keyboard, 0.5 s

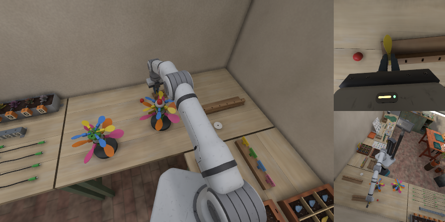R -76 748 732, -1 100 3, 92 0 39, 9. Base. Head 11 53. Camera 801, 0 80 60, 100 0 0

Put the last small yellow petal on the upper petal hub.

> a14 r51 s22 q7 x3
